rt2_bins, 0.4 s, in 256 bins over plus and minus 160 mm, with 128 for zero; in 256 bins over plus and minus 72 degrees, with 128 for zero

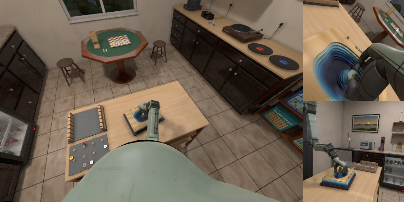R 625 -27 57, -4 -7 -100, 84 53 -7, 13, tips 23 34 129, 24 76 131, 8 54 78, -13 50 69. Base. Camera 103 -11 954, 59 -9 -80, -15 -99 0

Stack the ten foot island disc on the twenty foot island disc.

0 129 128 124 128 128 128 255 128 128 128 128 128 128 128 128 128 128 128 128 128 128 128
